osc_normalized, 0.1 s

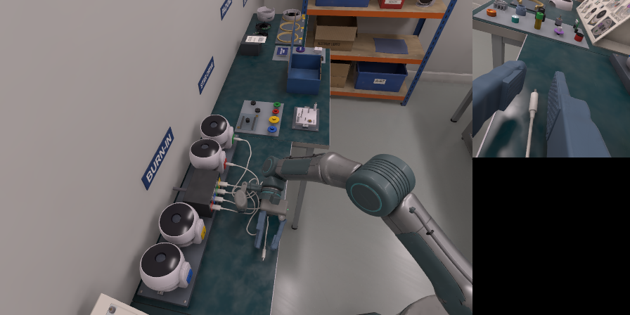R 584 -75 48, -12 94 -32, 99 12 0, 30. Base. Camera 463 276 866, 30 -59 -75, -92 -39 -6

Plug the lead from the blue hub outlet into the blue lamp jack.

[-0.012, 0.006, -0.041, 0.000, 0.000, 0.000, 0.52, 0.000, 0.000, 0.000]
